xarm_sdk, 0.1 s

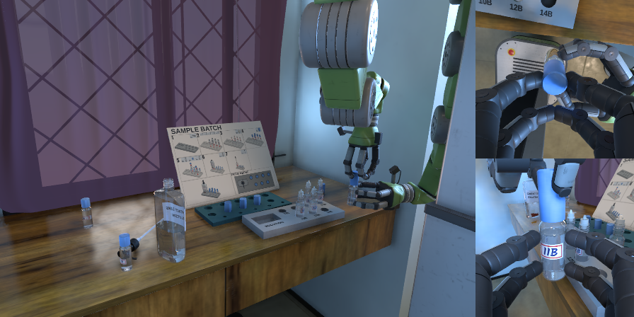R 296 -125 851, 35 94 0, 94 -35 0, 23, tips 18 -21 146, 18 18 145, -18 17 144, -18 -21 147. L 280 -119 922, 0 0 -100, 14 -99 0, 16, tips 19 15 145, 18 -17 146, -18 -4 141, -18 5 141. Base. Camera -347 646 1206, 85 -47 -25, -48 -88 1
right.set_servo_cartesian([295.5, -124.6, 850.6, -14.2, -89.8, -96.0])
right.set_gripper_position(154)
right.move_thumb(18.4, -20.9, 146.3)
right.move_index(18.4, 17.9, 144.7)
right.move_middle(-18.4, 17.4, 143.9)
right.move_ring(-18.4, -21.1, 147.5)
left.set_servo_cartesian([279.7, -119.1, 921.8, -179.9, -0.1, 8.3])
left.set_gripper_position(107)
left.move_thumb(18.8, 15.2, 145.3)
left.move_index(18.4, -16.7, 145.7)
left.move_middle(-18.4, -4.4, 141.3)
left.move_ring(-18.4, 4.7, 140.8)
base.move(0.0, 0.0, 0.0)

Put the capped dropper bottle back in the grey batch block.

right.set_servo_cartesian([295.5, -124.2, 850.6, -4.3, -89.8, -105.8])
right.set_gripper_position(198)
right.move_thumb(18.3, -25.9, 146.3)
right.move_index(18.4, 22.9, 144.7)
right.move_middle(-18.4, 23.4, 143.9)
right.move_ring(-18.4, -27.1, 146.5)
left.set_servo_cartesian([279.7, -119.0, 922.1, -179.9, -0.1, 8.1])
left.set_gripper_position(7)
left.move_thumb(18.0, -17.9, 126.3)
left.move_index(18.4, 30.3, 112.7)
left.move_middle(-18.4, 28.6, 117.3)
left.move_ring(-18.4, -27.4, 117.6)
base.move(0.1, -0.1, 0.0)
